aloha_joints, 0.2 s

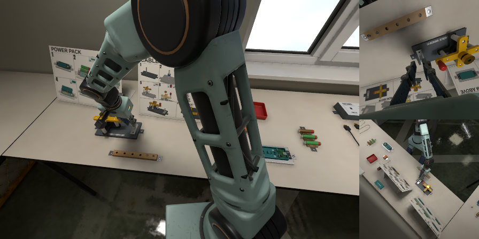R joints -32 26 17 107 -33 42 84, 441 323 904, 30 -4 -95, 23 97 3, 21. Torso joints 295. Base. Camera -3 130 1427, 65 -4 -76, -6 -100 0
[-0.553, 0.458, 0.301, 1.863, -0.582, 0.739, 1.471, 0.16, 0.295, 0.000, 0.000, 0.000]

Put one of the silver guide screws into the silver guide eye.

[-0.506, 0.408, 0.329, 1.928, -0.450, 0.751, 1.490, 0.12, 0.295, 0.000, 0.000, 0.000]
